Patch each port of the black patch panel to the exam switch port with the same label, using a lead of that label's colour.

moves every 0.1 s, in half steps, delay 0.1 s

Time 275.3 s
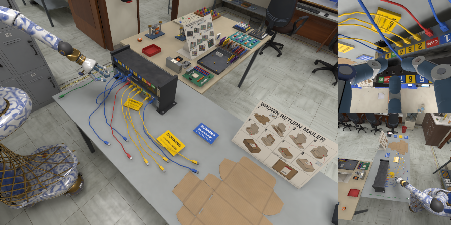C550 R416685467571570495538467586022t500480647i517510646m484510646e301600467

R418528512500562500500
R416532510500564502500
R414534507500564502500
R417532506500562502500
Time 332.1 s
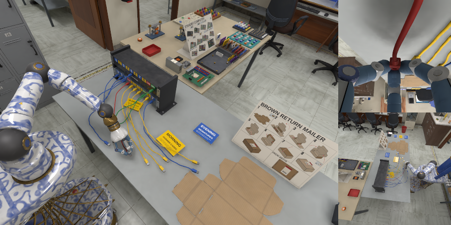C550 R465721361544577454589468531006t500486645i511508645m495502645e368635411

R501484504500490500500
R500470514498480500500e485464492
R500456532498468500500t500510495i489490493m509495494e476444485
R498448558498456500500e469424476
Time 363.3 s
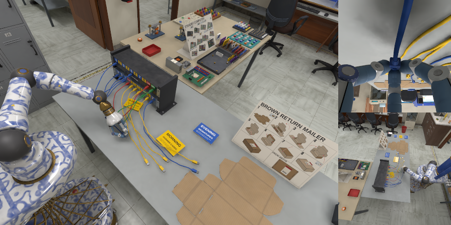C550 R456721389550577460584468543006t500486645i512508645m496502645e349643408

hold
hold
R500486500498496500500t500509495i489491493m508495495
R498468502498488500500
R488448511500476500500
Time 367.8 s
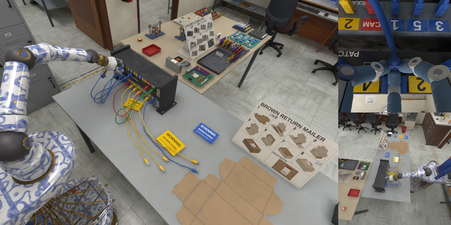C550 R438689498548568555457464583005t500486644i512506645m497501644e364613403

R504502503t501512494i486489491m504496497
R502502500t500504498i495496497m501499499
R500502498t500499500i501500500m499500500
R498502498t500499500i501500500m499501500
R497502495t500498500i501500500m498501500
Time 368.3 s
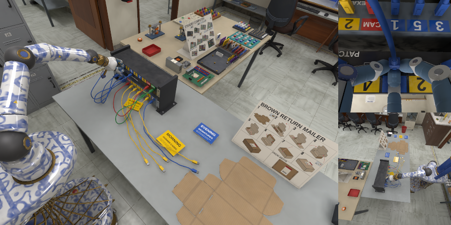C550 R438689497548568555457464583007t500484645i514507646m496502645e364613403

R491500489
R484500484
R484502482m501499499
R488502486t500501499
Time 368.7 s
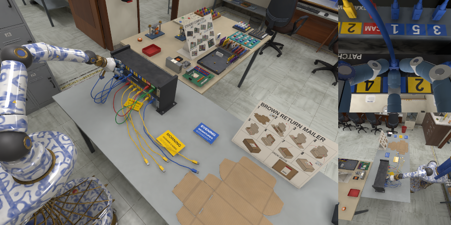C550 R435689495548568555457464583011t500483645i514508646m494503645e362611402

R493502493
Rt500502500
Rt500503500m502499499
R500500500t500503500
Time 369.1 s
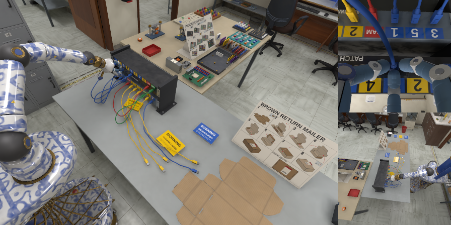C550 R434690494548568555457464583010t500484644i514507646m493503645e361609401

Rt500497502i499500501m498502501
Rt500500502i497499501
Rt500500502
Rt500503501i496498500
Rt500504501i495498500m499501501
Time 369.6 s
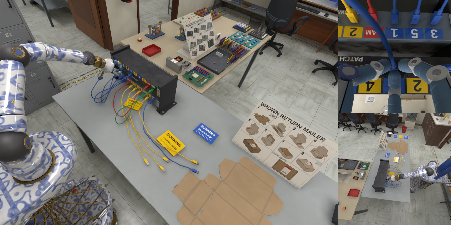C550 R434690494548568555457464583009t500485646i512507647m492505646e361609401

Rt500504500i495498500
Rt500499500i495498500
Rt500511494i487492491m513493492
Rt500517490i479488484m521488485
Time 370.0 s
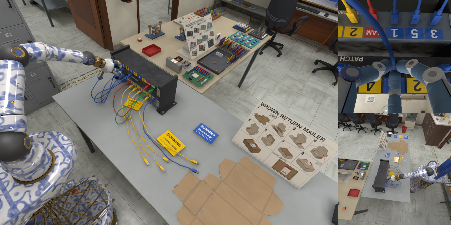C550 R434690493548568555457464583007t500486647i509505648m491505647e361609401

Rt500514493i484491489m515491490
Rt500507497i490495494m507496496
R507502505t500502499i495498497m501499500
R509502507
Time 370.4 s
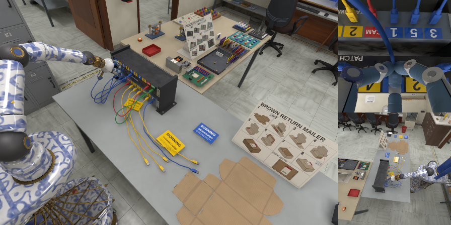C550 R434689494548568555456464583000t500491645i507503645m497502643e361609401

R512504514500500500500t500503499e505516509
R516504518t500497502i501503502m500500503e507520511
R517504521e509518511
R519504523i501503501e511516510
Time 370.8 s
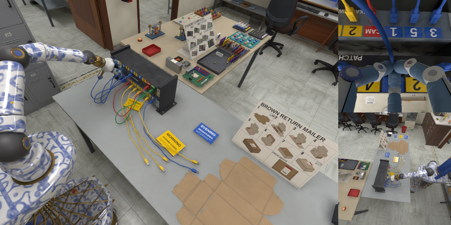C550 R434689494548569554457464583001t500489645i509503646m495503646e361611402

Rt500498501m504498500e511514510
Rt500503499i492497496m507496496
R516508518t500504498i491496496m507496495
hold
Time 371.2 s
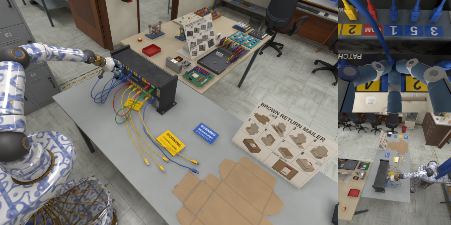C550 R434689495548569554457465583002t500487645i509505646m496502647e360612402

R516508518t500505499
R515508520
R515508522
R515508524
hold
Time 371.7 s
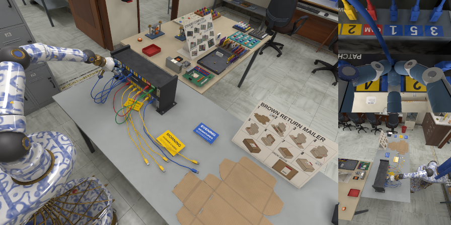C550 R434689495548569554458465583001t500486645i507504646m497501645e360613402

R515510520
hold
hold
R512510514t500504499i495497497m504499498
R507508509t500500501i501500499m497503500
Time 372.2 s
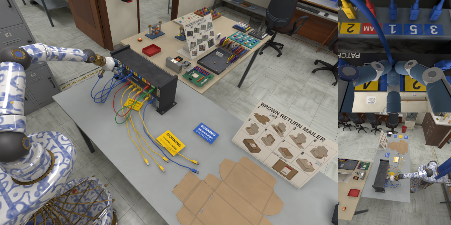C550 R435689496548569554458465583001t500486645i508505646m497500645e360613403

R496506499t500496501i507503500m490508501
R486502488t500494501i509504500m488509501
R473494474500502500500t500493502i507504501
R465480463500506500500t500495502
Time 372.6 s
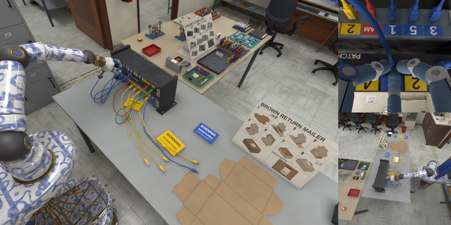C550 R434689495548568554457464583011t500484646i512507646m490506646e359611401

R459468458500512502500t500498501
R460460454498520502500t500501500
R469462447498526502500t500501499
R482466437498530502500m499500500
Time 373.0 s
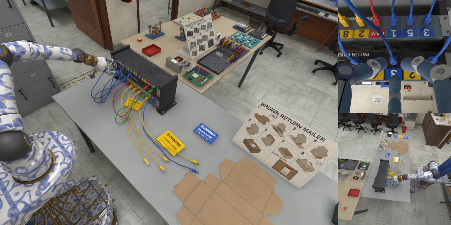C550 R425683486552569550465464586022t500480647i516509647m484509646e346608396

R511484421498534502500e440526480
R533502410498536502500e455526488
R548512402498538502500e472524496
R557518397498540502500
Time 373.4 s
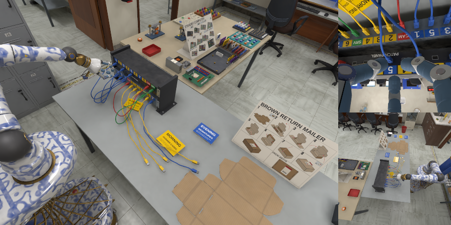C550 R427679469561570536486465592022t500481646i516509647m483509646e334611391

R559522395498538502500
R561522395498538502500
R561524397500538502500
R556526401500538502500e509528519
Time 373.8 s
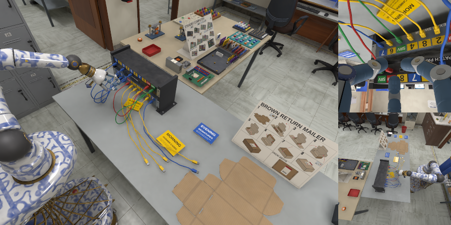C550 R439683446568572517513465593022t500481646i516509647m483509646e333613391

R553530396498538502500e509530521
R545530395498536502500e515524520
R541532391500536502500e518516519
R537532392500534502500e526516520
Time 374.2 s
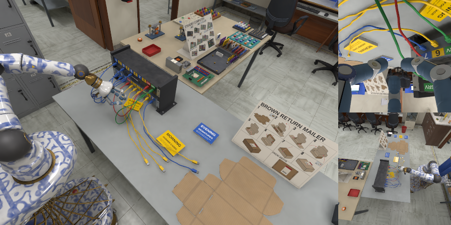C550 R450690423569573498538466586022t500481646i516509647m483509646e336618395

R546532399500534502500e541518528
R561534408500536502500e561526539
R570534415499538504500e579532543
R574534415499538504500e589534541
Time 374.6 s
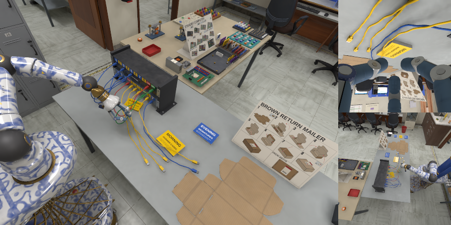C550 R461697400565574481559466573022t500481646i516509647m483509646e345621401

R571534411502536502500e592532533
R563536406502536502500
R560534403502536502500
R556536405502536502500
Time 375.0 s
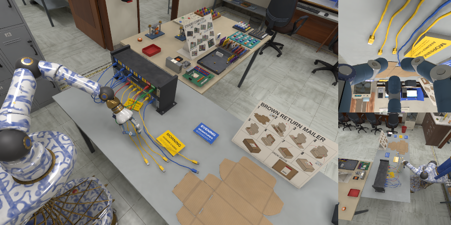C550 R476705380555575464579467553022t500481646i516509647m483509646e365629409

R548540414502534500500
R540544433500530500500e576550502
R526548457500526500500e554556501
R513548478502520500500e538552499
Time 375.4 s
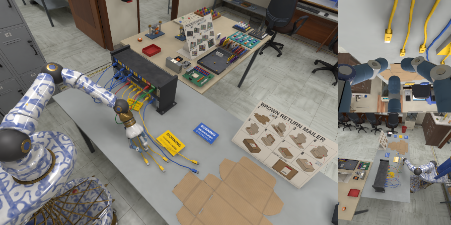C550 R486714361544576452590468531022t500481646i516509647m483509646e385637411

R505538491502514500500
R502524498500508500500
hold
hold
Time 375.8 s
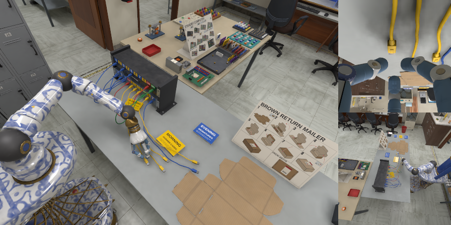C550 R488722358537576447593468519022t500481646i516509647m483509646e391646410

R498500500
hold
R500500500
R503506494
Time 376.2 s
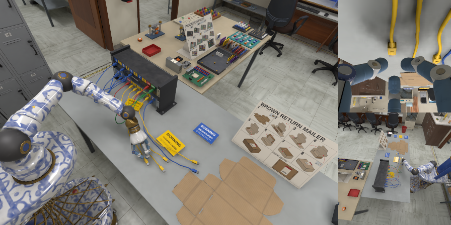C550 R488723358537576447593468519022t500481646i516509647m483509646e390646411

R506514487502500500500
R508522483502502500500
R508526483
R504526488
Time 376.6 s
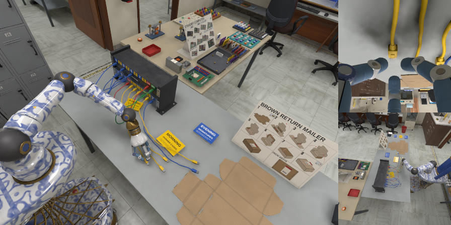C550 R489726356537577448593468519022t500481646i516509647m483509646e393647410

R501524494
R500518498
R500512500
R500508502t500499501
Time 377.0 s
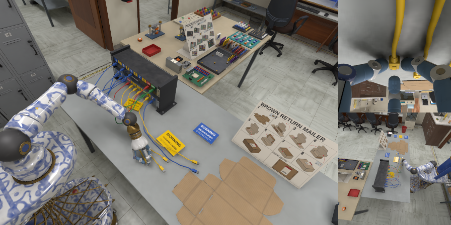C550 R489730354537577448593468518021t500482646i516509647m483509646e395649410

Rt500500501i498498500m502499500
Rt500502501i497497500m504498500
Ri497497500
Rt500496502i501499500m504498500
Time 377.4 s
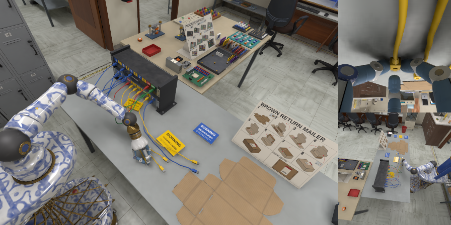C550 R489731354537577448593468518016t500485645i513509647m485508647e395649410

Rm504498500
Rm504498500
Rm504498500
Rm504498500
Rm504497500
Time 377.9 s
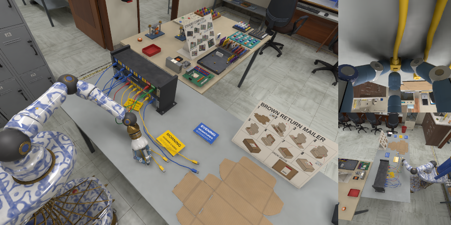C550 R489731354537577448593468518013t500485645i514510646m490506647e395649410

Rm505497500
Rt500498501m501499499
Rt500504499i492494496m508496495
R500504500t500503499i493495497m506497495
R500494500t500503499m507496496
R500482500t500503498i493494496
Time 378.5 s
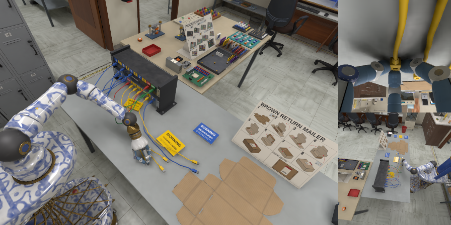C550 R489731354537577448593468518008t500486645i513509646m494503646e395649410

R500470500t500505498i492494496m506497497
R500464500t500507497i491494495m506497496e494486501
R500464500i491493495m507497496
R500468500t500508496i490492494m508496495
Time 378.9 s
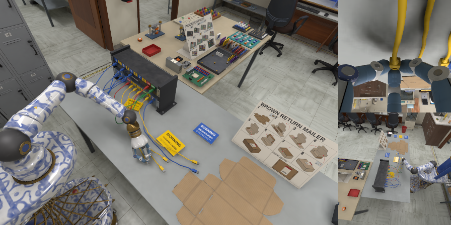C550 R489725354537577448593468518007t500485645i512508646m495502645e394646410

R500480500t500509496i489491493m509495494
Ri488491492m510494493
hold
hold
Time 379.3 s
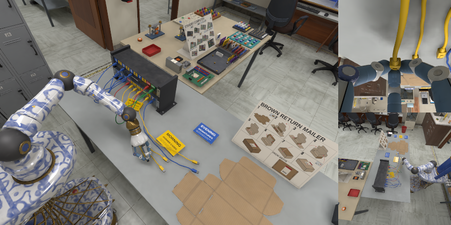C550 R489721354537577448593468518006t500486645i512508646m495502645e393644410

R490492501t500510495i488490492
R476484501500502500500
R449478503
R425478506500504500500
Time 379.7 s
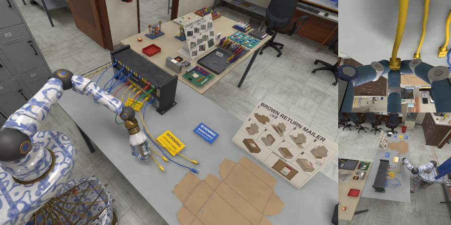C550 R487719355537577448593468518006t500486645i512508645m495502645e391642410

R398484510500506500500t500511495i488489492m511494493e400486506
R381494512500508500500t500512493i486488490m513493491e387498501
R375500513500508502500t500514493i484487489m514492490e378500493
R373504515498508502500t500515492i483486488m515491489
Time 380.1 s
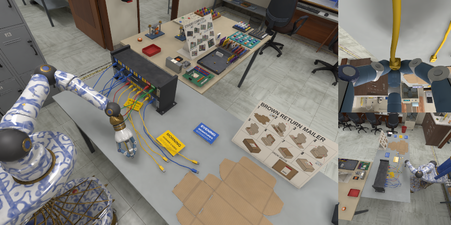C550 R466716357536577447593467515006t500486645i512508645m496502645e371638411

R378504521498506502500
R381502530
R385498541500500502500e376498449
R388496553500496502500e381502437
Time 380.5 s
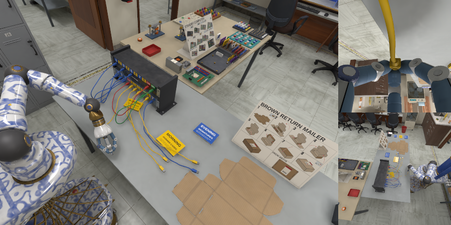C550 R439716361534577445594467512005t500487645i512508645m496502645e343638405

R387496561500494502500e387500426
R386496567500494502500e400496422
R388494567500492502500e418494424
R392494568500492502500i483485488m514491490e435494430
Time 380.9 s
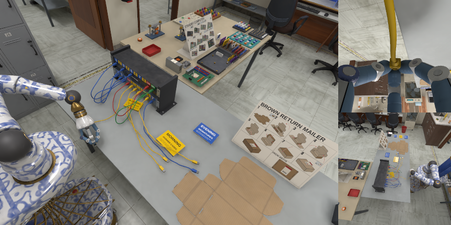C550 R415716374536577447593467516005t500487645i512508645m496502645e318638389

R393494570500490502500e448494436
R399492573500486500500e459496444
R408486582500480500500e470496455
R417482591500476502500e480498469
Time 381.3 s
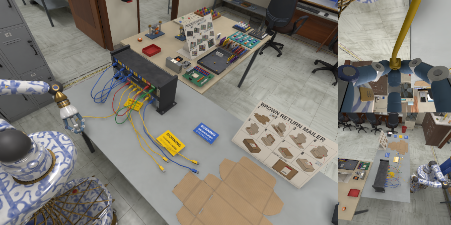C550 R392714389541577451591467525005t500487645i512508645m496502645e306637374

R421480602500468502500e489498480
R425478607500464500500e493500489
R429476607500464500500t501515491i484484487m513492490e500500500
R437474606500462500500e503498505
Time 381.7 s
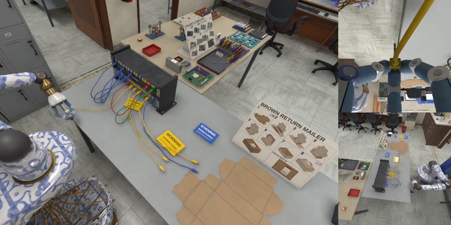C550 R376710410551577460584467544005t500487645i512508645m496502645e303637369

R460470601500458500500e507494509
R489464593500454500500e509492511
R522454588500448498500
R551450584499444496500
